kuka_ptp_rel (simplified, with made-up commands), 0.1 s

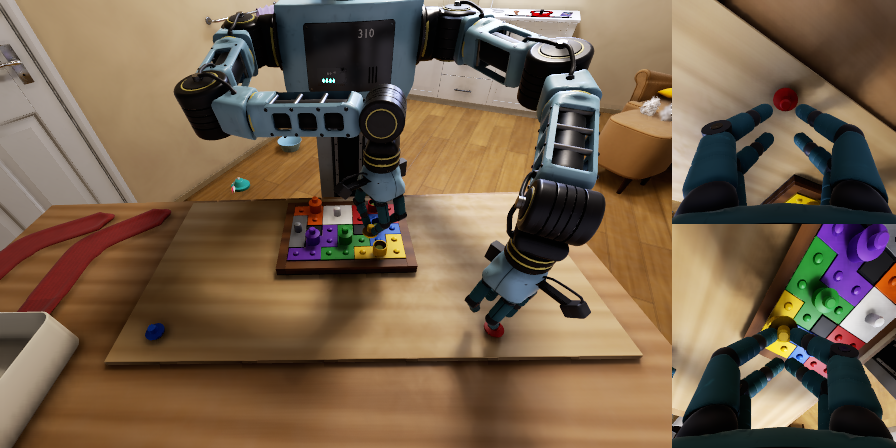R joints 81 9 -85 87 -97 92 46, 431 47 116, -3 3 -100, -85 -53 1, 10, tips 19 -13 131, 19 13 131, -19 8 129, -19 -7 129. L joints 87 28 -103 55 -81 78 -32, 597 225 59, -4 -2 -100, 53 -85 0, 23, tips 18 20 131, 19 -20 131, -19 -19 131, -19 20 131. Torso joints 677. Base. Camera 881 -23 522, -74 -3 -67, 0 100 -4

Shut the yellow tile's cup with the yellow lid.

R: PTP_REL {A1 -0.46, A2 -1.18, A3 -0.52, A4 -1.12, A5 -0.46, A6 -0.60, A7 0.10}
R: GRIP(0.0)
L: GRIP(22.8)
